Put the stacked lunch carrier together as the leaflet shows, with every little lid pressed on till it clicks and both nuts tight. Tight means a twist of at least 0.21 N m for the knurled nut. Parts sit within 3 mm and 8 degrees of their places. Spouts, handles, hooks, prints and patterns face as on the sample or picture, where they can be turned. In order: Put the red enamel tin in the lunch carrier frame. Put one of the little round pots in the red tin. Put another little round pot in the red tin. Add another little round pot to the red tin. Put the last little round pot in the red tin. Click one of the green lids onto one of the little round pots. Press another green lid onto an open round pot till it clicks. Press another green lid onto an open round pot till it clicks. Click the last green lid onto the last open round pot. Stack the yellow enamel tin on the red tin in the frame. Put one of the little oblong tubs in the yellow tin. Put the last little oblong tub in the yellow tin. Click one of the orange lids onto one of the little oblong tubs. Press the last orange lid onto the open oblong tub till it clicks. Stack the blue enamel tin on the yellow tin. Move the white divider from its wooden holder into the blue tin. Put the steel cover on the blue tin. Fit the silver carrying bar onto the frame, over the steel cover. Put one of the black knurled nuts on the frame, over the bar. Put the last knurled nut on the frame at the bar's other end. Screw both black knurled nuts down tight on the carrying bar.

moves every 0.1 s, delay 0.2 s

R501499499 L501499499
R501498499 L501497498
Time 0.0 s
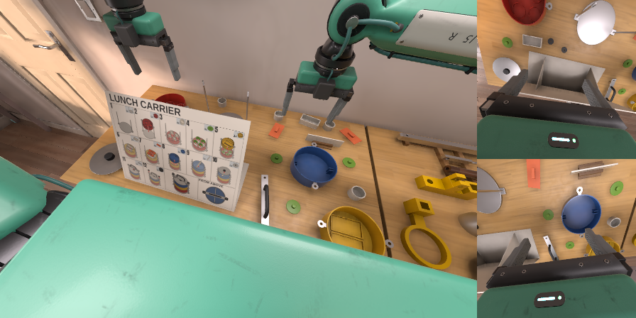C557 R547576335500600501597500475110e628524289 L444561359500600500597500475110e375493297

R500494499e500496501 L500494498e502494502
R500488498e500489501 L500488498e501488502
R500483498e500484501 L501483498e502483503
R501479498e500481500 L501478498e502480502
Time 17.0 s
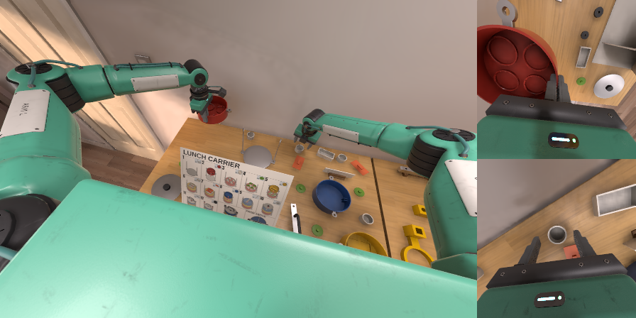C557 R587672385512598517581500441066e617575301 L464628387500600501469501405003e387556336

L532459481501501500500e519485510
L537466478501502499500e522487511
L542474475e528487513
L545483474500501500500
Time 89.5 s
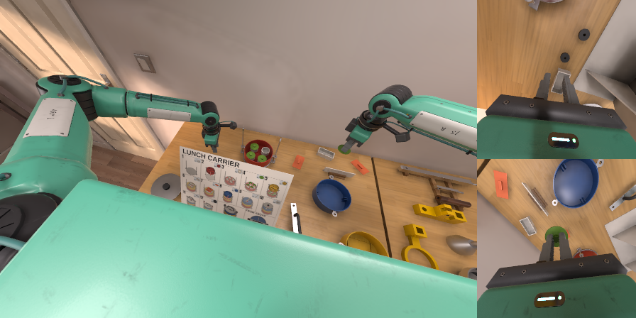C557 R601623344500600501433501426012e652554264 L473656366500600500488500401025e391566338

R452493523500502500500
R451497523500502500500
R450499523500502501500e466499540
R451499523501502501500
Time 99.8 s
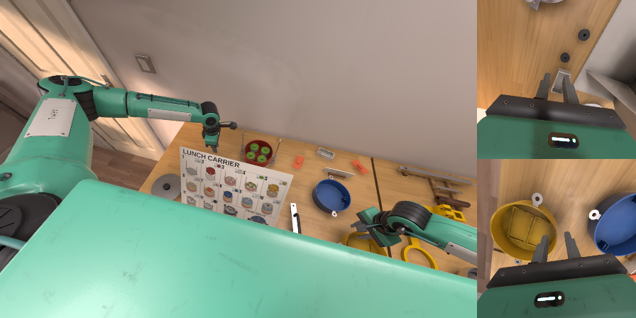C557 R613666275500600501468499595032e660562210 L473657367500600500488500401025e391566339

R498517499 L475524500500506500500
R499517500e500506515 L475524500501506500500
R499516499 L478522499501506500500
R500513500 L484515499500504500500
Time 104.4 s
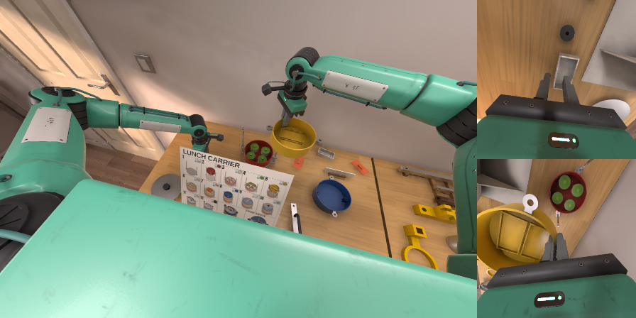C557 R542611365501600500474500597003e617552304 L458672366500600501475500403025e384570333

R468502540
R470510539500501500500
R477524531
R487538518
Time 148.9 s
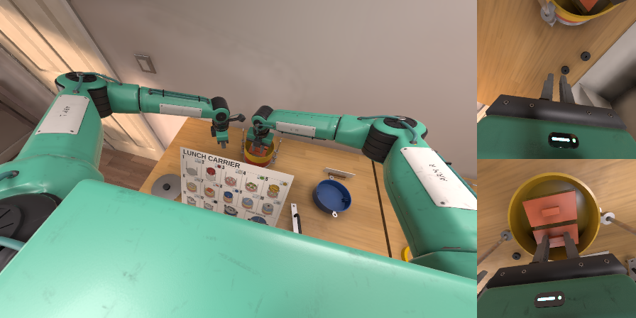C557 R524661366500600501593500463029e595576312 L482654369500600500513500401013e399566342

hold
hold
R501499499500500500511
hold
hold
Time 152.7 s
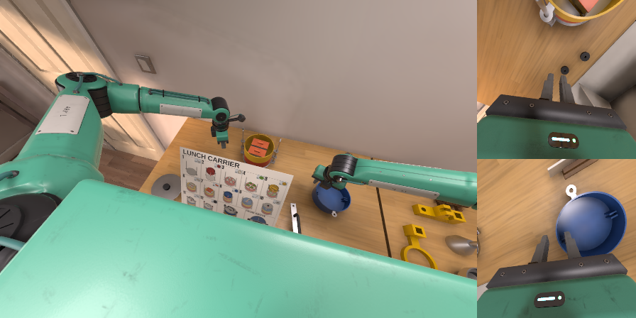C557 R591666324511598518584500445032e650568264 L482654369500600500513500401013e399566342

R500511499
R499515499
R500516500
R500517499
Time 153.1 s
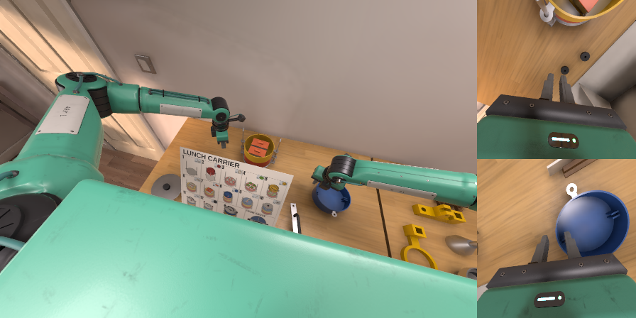C557 R591668324511598518584500445032e650569265 L482654369500600500513500401013e399566342

R499516499
R499513499
R500510499
R500505499
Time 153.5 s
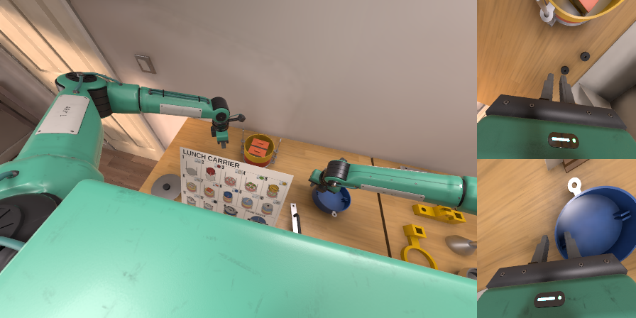C557 R591676324511598518584500445032e648573266 L482654369500600500513500401013e399566342

hold
hold
R499499499500500500468
hold
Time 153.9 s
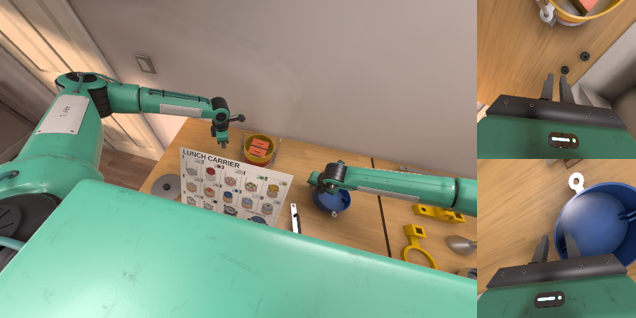C557 R591679324511598518584500445032e648575267 L482654369500600500513500401013e399566342

hold
hold
hold
hold
R500498499
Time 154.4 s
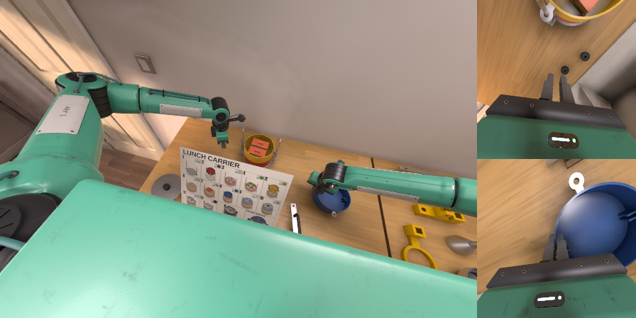C557 R591679324511598518584500445003e648575267 L482654369500600500513500401013e399566342

R500491499
R499484500500501500500
R497477504500504499500
R494472509500508499500
R489469515500512500500
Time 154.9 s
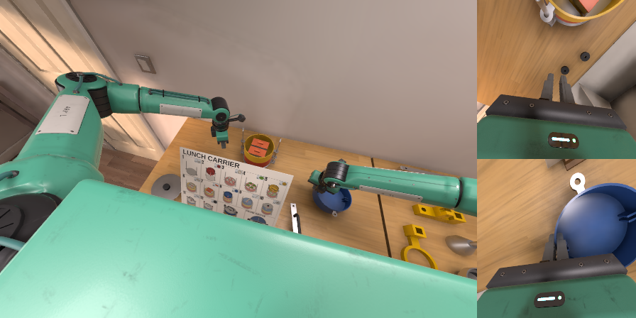C557 R591676324511598518583501445003e648574266 L482654369500600500513500401013e399566342

R486467520500516500500e489490522
R484466521500518499500e486490526
R482466521500518499500e485490526
R481465520500518500500
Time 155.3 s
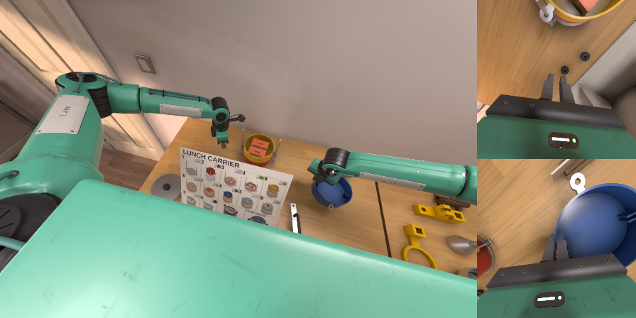C557 R587663331514598516572501431003e646569271 L482654369500600500513500401013e399566342

R480464520500518500500
R478463519500519499500
R475463518500518499500
R472463518500518500500
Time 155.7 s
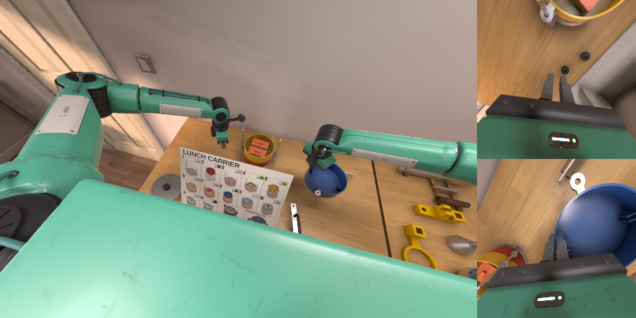C557 R579648340518598511550501414003e640565281 L482654369500600500513500401013e399566342

R470464517500518500500
R467468516500518500500
R464472516500518500500
R462478517500518500500
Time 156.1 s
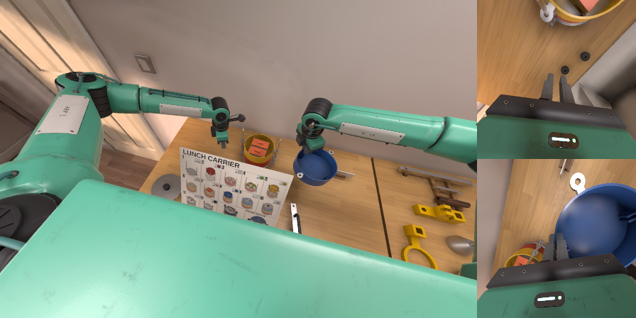C557 R568633348520598506525501403003e631561292 L482654369500600500513500401013e399566342

R460483517500519500500
R459489517500519500500e459497527
R460494518500518500500
R464499520500518500500
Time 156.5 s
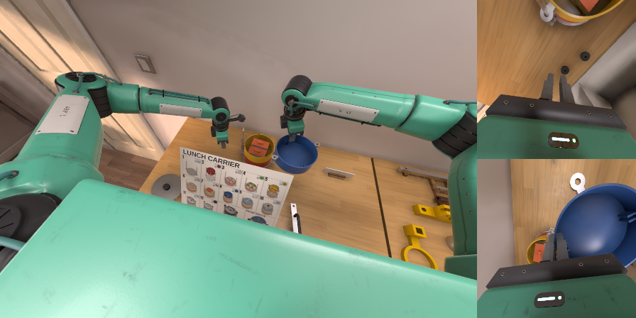C557 R552624356521598500497501400003e617558304 L482654369500600500513500401013e399566342

R469504521500518500500
R478508524500518500500
R488512526500518500500
R499516528500518500500
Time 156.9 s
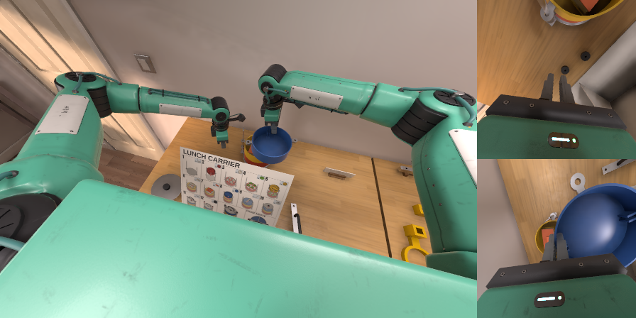C557 R536623365520598494469501405003e600559313 L482653369500600500513500401013e399566342

R508518529500517500500
R514517527500514501500
R516516523500511501500
R513511516501508500500
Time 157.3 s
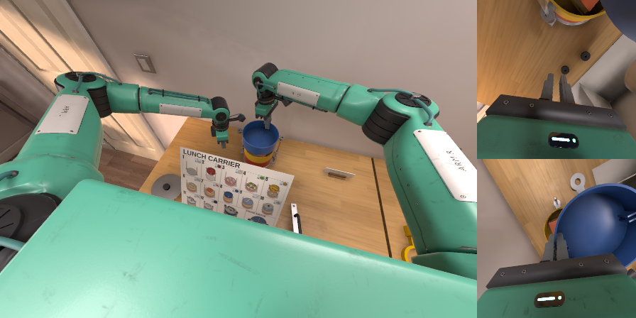C557 R534630377518598489445501417003e588564316 L482653369500600500513500401013e399566342

R510507509501505500500
R506503503
hold
hold
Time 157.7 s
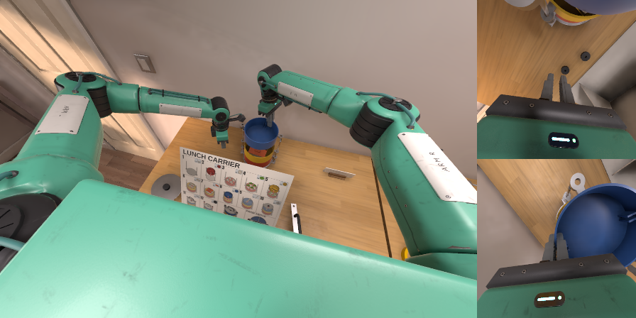C557 R538636385516598487434501425003e584567317 L482653369500600500513500401013e399566341

hold
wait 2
R502498498499500501500
hold
hold
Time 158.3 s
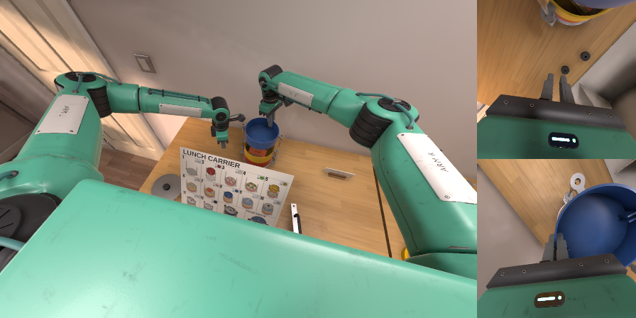C557 R539636386516598487434501425003e584567317 L482653369500600500513500401013e399566342

hold
R500499497
R500501497
R501502497499499501500
R501503498
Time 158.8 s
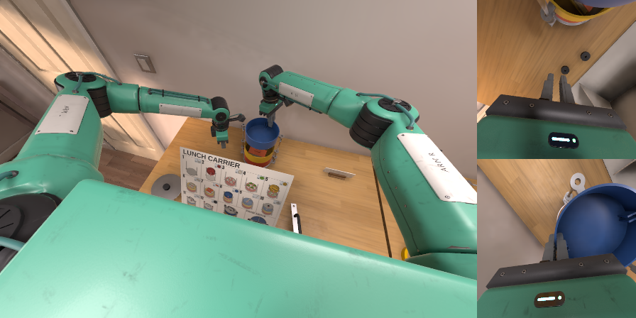C557 R539636385516598487434500425003e584567317 L482653369500600500513500401013e399566342

R501503498
R501503498
R501503498500500500500
R500503498
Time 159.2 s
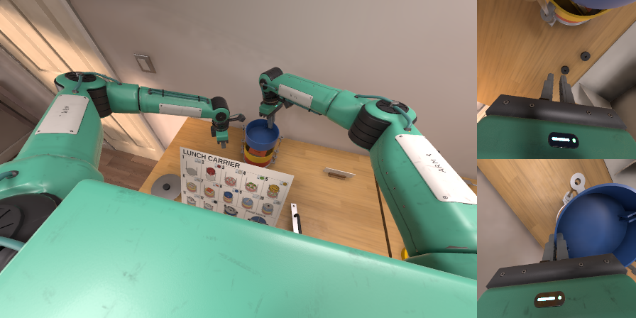C557 R539638385515598486434500424003e584568317 L482653369500600500513500401013e399566342

R500503498
R501503498
R501502498
hold
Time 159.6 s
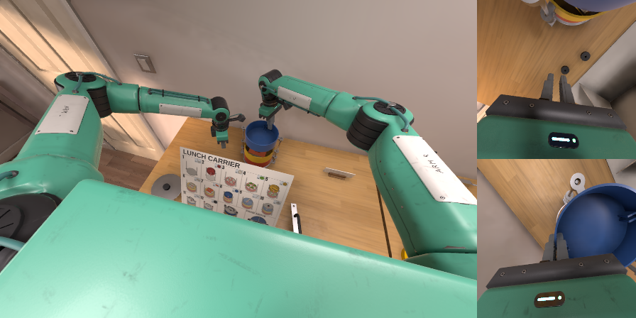C557 R539641385516598486434500424003e583569317 L482653369500600500513500401013e399566342

hold
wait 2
R501504498
R501511498
R501516498
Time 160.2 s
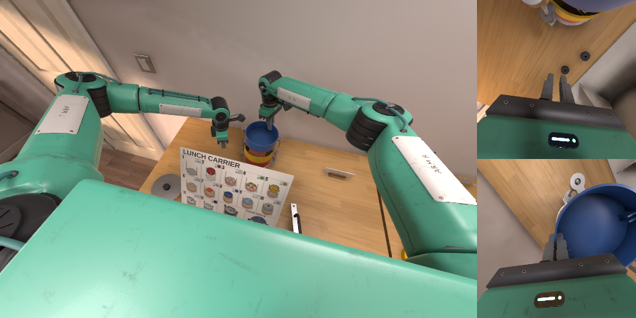C557 R539641385516598486434500424003e583570317 L482653369500600500513500401013e399566342

R501516498
R501514498
R500509498
R500506498
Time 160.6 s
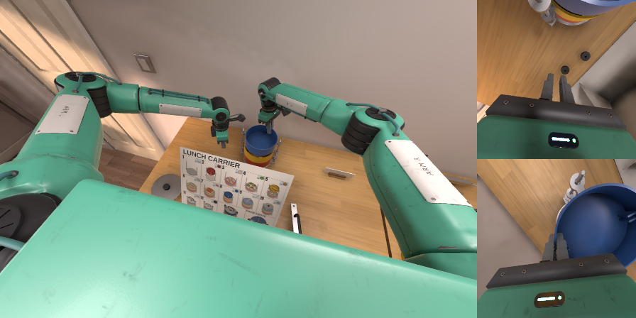C557 R539649385516598486434500425003e582573316 L482653369500600500513500401013e399566342

R500505498
hold
hold
hold
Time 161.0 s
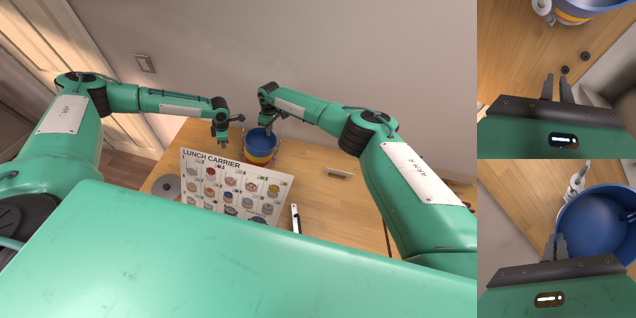C557 R539652385516598486434500424003e580576316 L482653369500600500513500401013e399566342

hold
R501499497500500500514
hold
R501499498
hold
R501498499
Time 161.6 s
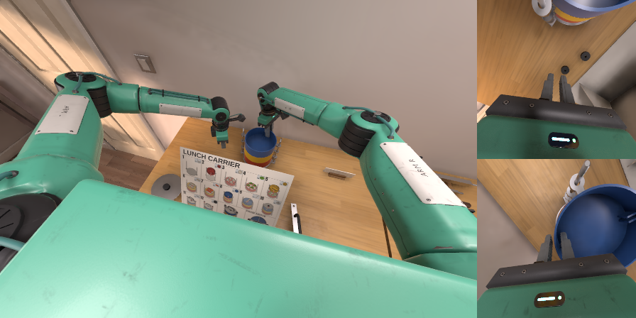C557 R539652385516598486435500424017e580576316 L482653369500600500513500401013e399566342

R501492498
R502483498
R506475496501499500500
R512471493501498501500
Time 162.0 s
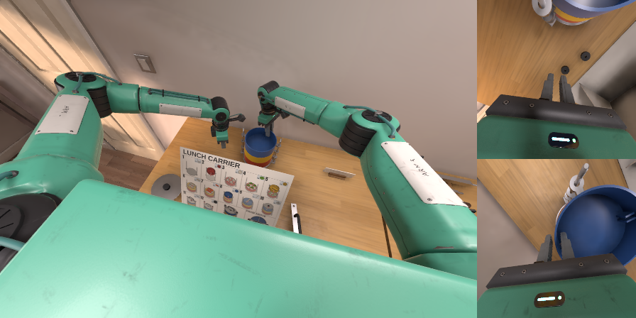C557 R539650385516598486434500424017e581575316 L482653369500600500513500401013e399566342

R526475487501496502500
R539482481502494502511
R546493478502493503500
R549500477501493503500
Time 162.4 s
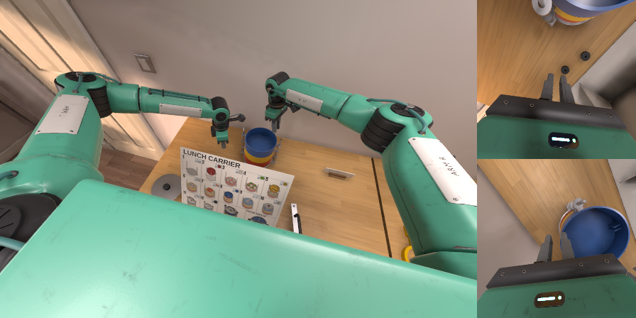C557 R547640382515598489438500422017e592569315 L482653369500600500513500401013e400566342

R547508478501494503500
R545515478501494503500
R544518478501494503500
R545518478501494502500
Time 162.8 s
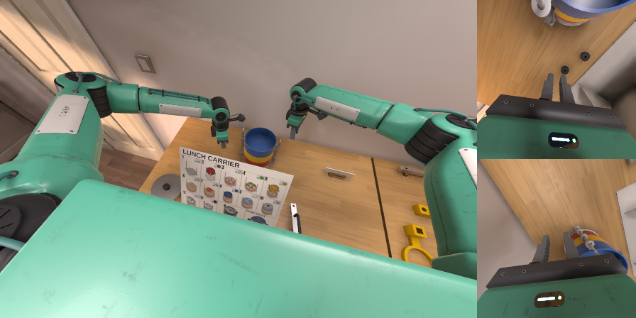C557 R567641373511599493446500416028e614568305 L482653369500600500513500401013e399566342

R545518478501494502500
R544518478501494503500
R545519478501494503500
R545519478501494503500
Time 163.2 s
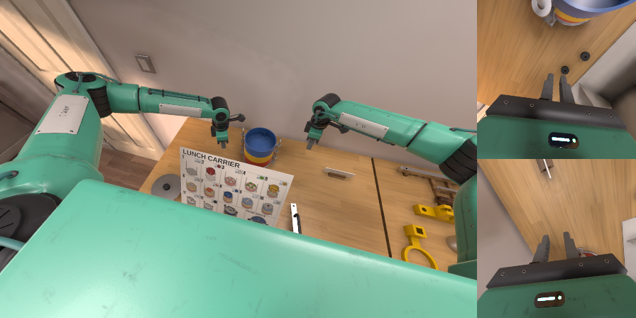C557 R586649364508600496454500411028e629571292 L482653369500600500513500401013e399566342

R544518478501494503500
R544518478502494502500
R542517479502494502500
R540517480501495502500
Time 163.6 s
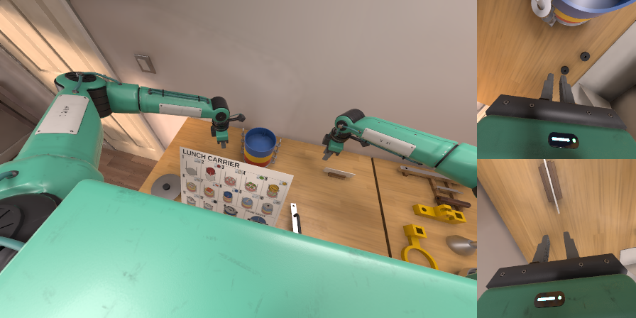C557 R606658355504600498463500407028e641573278 L482653369500600500513500401013e399566342

R535514483501496502500
R528512485501496502500
R519508489501497501500
R512504493500498500500
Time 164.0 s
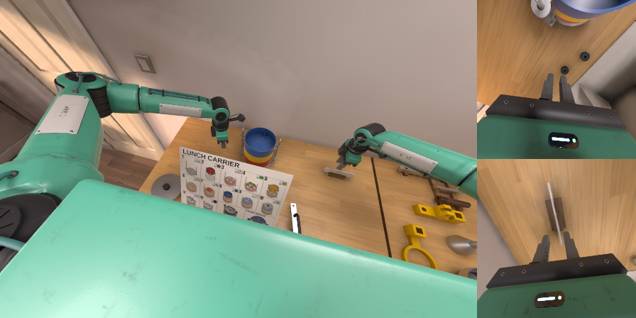C557 R622665347501600500470500405028e648575266 L482653369500600500513500401013e398566342

R506501497500499500500
hold
hold
hold
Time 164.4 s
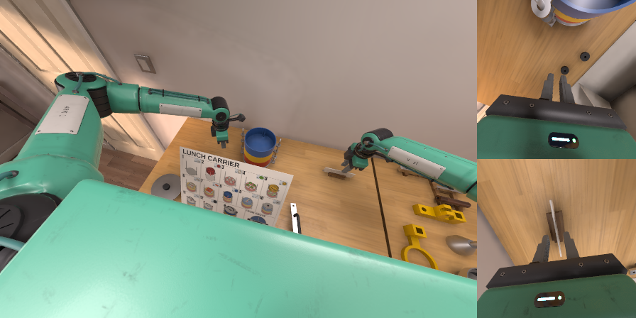C557 R627668345500600500473500404028e650575261 L482653369500600500513500401013e399566342

hold
hold
R498499500
R497499500
Re498498505
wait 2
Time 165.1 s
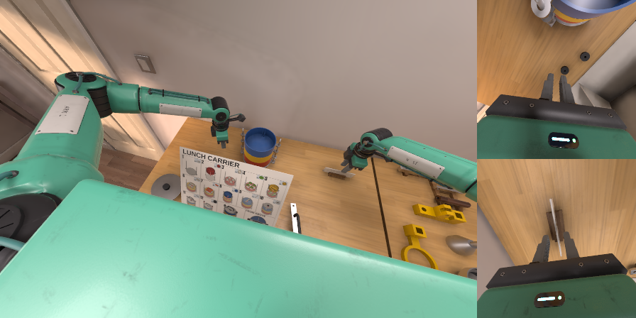C557 R626667345500600500473501404028e650575262 L482653369500600500513500401013e399566342

R500505498 L491499500
R500512498500501500500 L481499502
R499516498 L467499503
R499516499 L456500503500500499540
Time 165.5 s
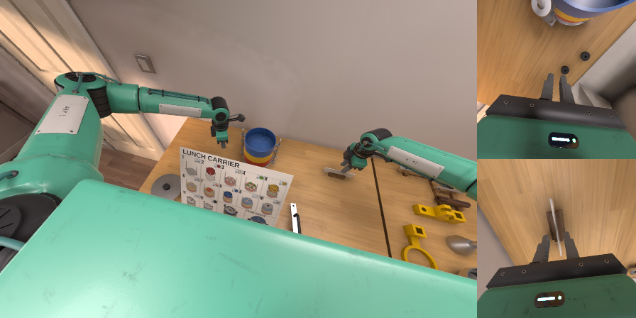C557 R626669345500600501473501404028e649575262 L481653369500600500513500401013e397566342

R499514499 L448500500500500499540e463494478
R499511499 L445499495500500500540e464493476
L447498489500500500520e463495472
R500502499500500500472 L448499483e463494469
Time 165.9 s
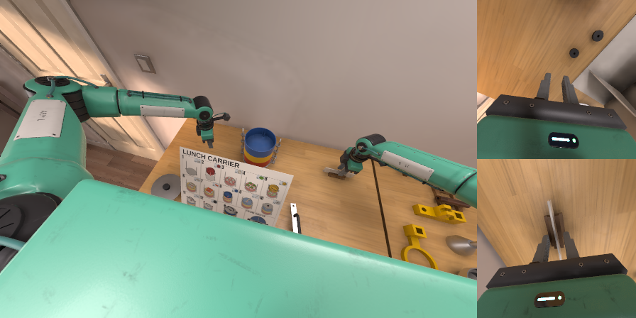C557 R627676345500600500472500404028e648578263 L463654371501600500513500401034e384564334

L450500477
L452501473
L455504468
L459508465
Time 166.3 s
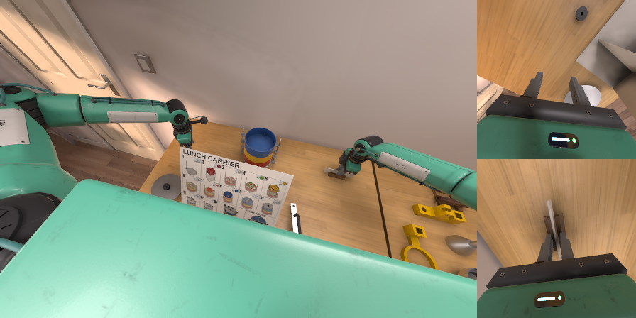C557 R627678345500600500472500404005e648579264 L441654365501600500513500401054e367561320

L465513462
R500498499 L470518459
R500492499 L476522458
R500484499 L482525458
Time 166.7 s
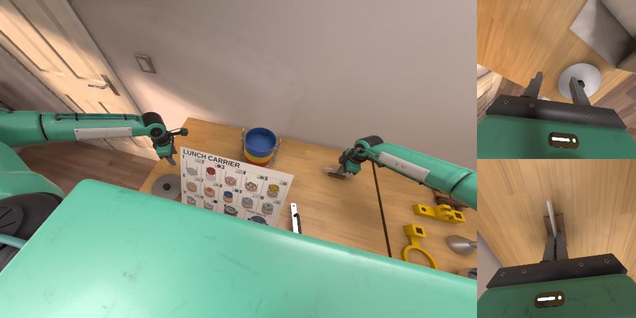C557 R627678345500600500472500404003e648579264 L424657350501600500513500401054e354561303

R496478500501502500500 L488523464
R491474502500505500500 L491520470
R479472505500510500500 L494514479
R468472508500514500500 L496509486500499500500
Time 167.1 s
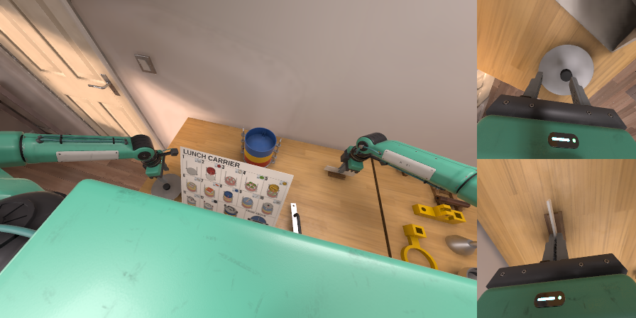C557 R626672345500600501471501404003e649577263 L415668334500600500513500401054e349561292

R462472510500517500500
R459471511500518500500 L499500497
R459470511500518500500e489490523 L500499499
R459471510500518501500
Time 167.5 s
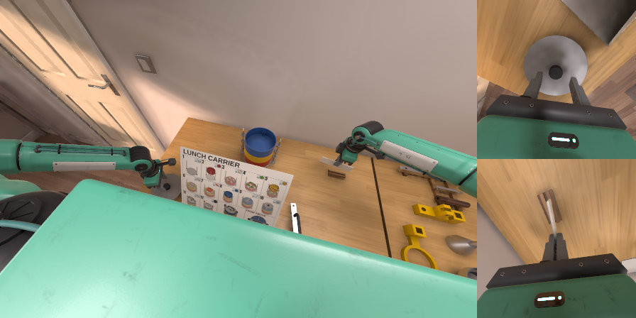C557 R614660349501600501453501412003e648574267 L413672327500600500514500401054e348561290

R459470510500519501500
R460470510500519500500
R460470510500519500500
R459469510500519500500
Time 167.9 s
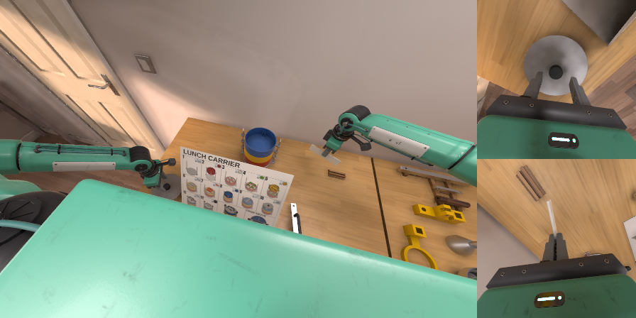C557 R596648354500600501430501428003e644570276 L413672327500600500514500401054e348561290

R459470510500518500500
R459470510500518500500
R460470510500519500500
R460471509500519500500
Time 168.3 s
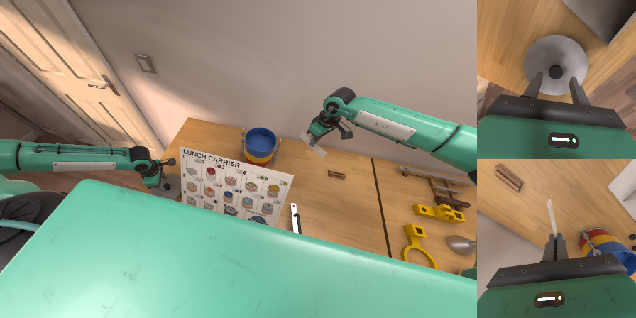C557 R579635359500600501413501450003e636567286 L413672327500600500514500401054e348561290

R460474510500519501500
R461480509500518501500
R462487509500518500500
R463494509501519500500e470497522
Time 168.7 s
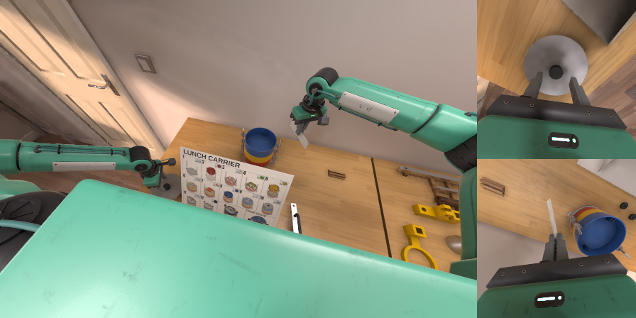C557 R561623363500600500403500476003e626563297 L413672327501600500514500401054e348561290

R464504509501519500500e471501519
R465513508501518500500
R467521507500518500500
R470527507500517500500
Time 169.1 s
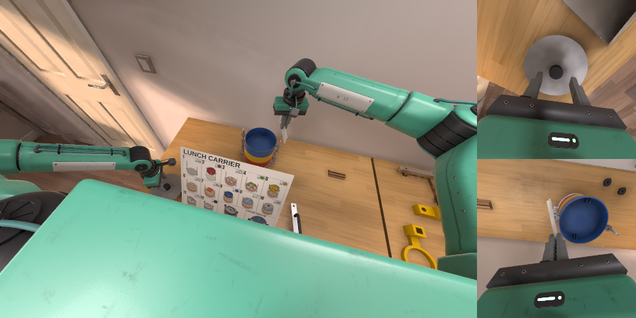C557 R545621368500600501400500504003e615562306 L413672327501600500514500401054e348561290

R475527506501515500500
R480524504501512501500
R486517503501509501500
R492511501500505500500
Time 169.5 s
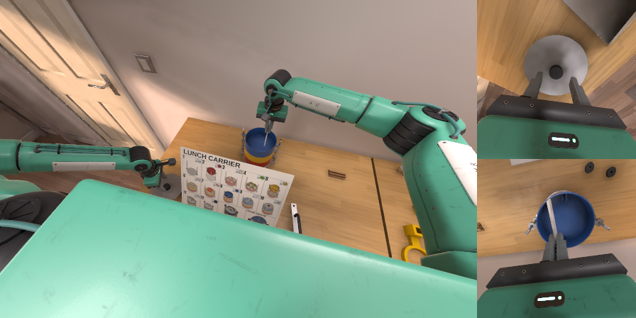C557 R531631371501600500404501529003e603568311 L413672327501600500514500401054e349561290

R497504500500502500500
hold
R501499498
hold
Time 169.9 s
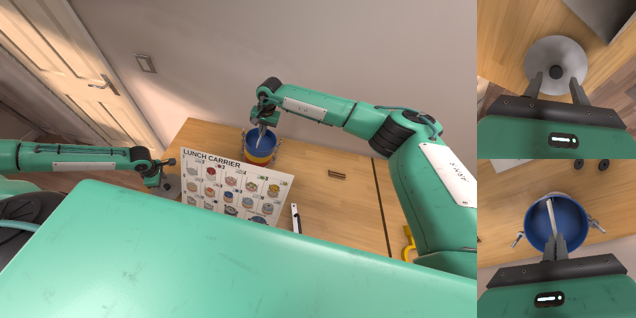C557 R527637373500600500407500537003e598572312 L413672327501600500514500401054e349561290

hold
hold
R502499499
R503499498
hold
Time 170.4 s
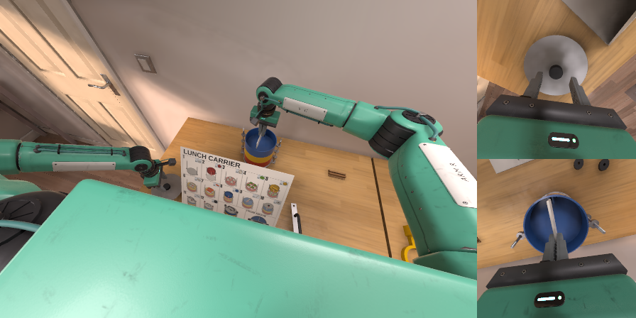C557 R527637373500600501407500537003e598572312 L413672327501600500514500401054e348561290

hold
hold
hold
R500501499
R501503498
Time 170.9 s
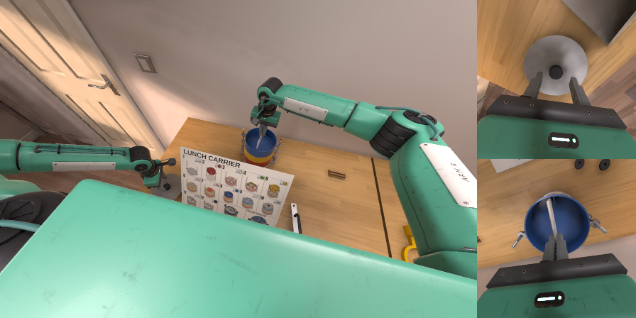C557 R527637373500600501407500537003e598572312 L413672327501600500514500401054e348561290

R501504498500501500500
R501505498
R500505499
R501504499
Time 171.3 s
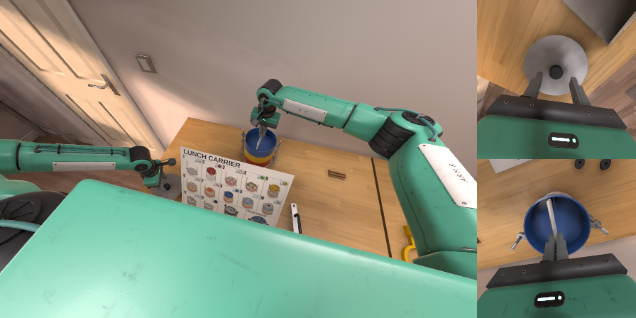C557 R527639372500600500408500538003e598572312 L413672327501600500514500401054e348561290

R501504499
R501504499
R501504498
R501504498
